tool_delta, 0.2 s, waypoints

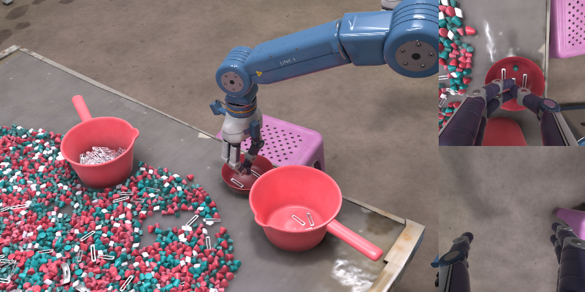R 400 869 1412, 0 100 0, -63 0 -78, 126, tips 0 -75 146, 12 74 147, -12 74 147. L -14 843 894, -1 100 0, 74 1 67, 0, tips 0 5 144, 12 -4 146, -12 -4 146. Camera 891, -5 66 75, 100 8 0

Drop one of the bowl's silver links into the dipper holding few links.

R500500500500500500500 L500500478500500500500t500476485i500520489m500520489
